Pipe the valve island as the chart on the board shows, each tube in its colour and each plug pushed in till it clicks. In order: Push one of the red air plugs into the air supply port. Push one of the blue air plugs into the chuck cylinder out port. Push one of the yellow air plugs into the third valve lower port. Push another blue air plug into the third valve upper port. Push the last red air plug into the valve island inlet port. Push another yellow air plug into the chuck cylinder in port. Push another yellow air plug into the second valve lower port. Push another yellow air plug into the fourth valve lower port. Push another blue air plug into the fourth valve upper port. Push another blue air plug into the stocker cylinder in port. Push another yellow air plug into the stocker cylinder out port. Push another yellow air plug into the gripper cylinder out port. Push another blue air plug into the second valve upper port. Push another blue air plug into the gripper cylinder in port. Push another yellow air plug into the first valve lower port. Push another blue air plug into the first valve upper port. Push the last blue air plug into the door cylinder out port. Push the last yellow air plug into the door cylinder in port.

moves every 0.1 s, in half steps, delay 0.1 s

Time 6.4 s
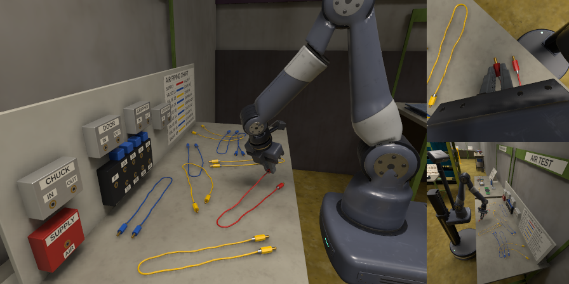C522 R548602446534587537574499433013e572481407

hold
hold
R502500501
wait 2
R482498484500490500500
R461498464500476500500
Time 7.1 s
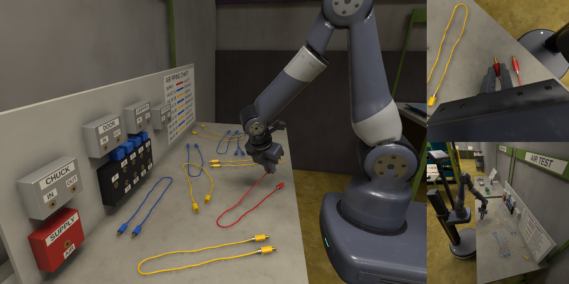C522 R545602443532587539578499437013e571481407

R439496442500464500500
R423494428497456501500
R416494424497452501500
R416494424500450500500
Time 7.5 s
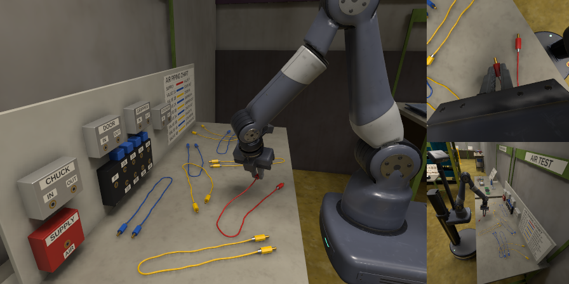C522 R529601428518587547594499466013e568482398

R412494422500450500500
R414494423497450501500
R414496421497450501500
R414494423497450501500
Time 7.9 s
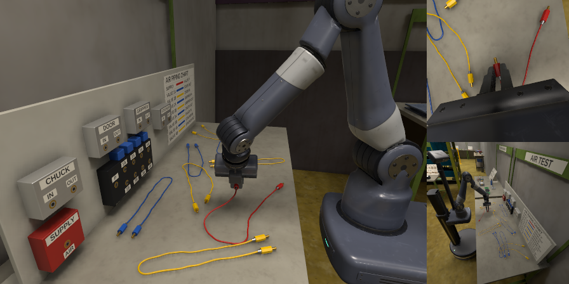C522 R512600413502587550600499498013e564484390

R412494422499450502500
R414494423499450502500
R414496421498450499500
R414494423498450499500
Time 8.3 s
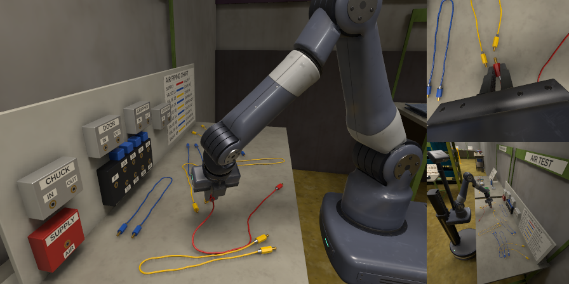C522 R491598394482587546592498539013e559487383

R414494423499450502500
R414494421499450502500
R414494423497450501500
R415494426497450501500
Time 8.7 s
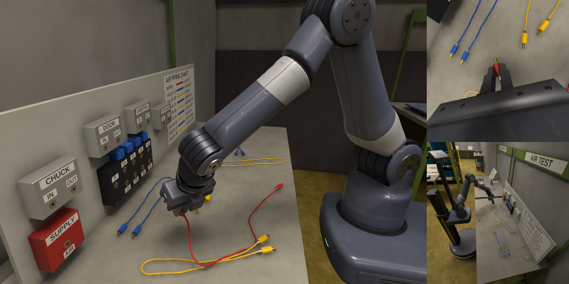C522 R472597377466587536572499570013e554492377

R416492424497450501500
R414492421499450502500
R414494423499450502500
R414496427497452501500
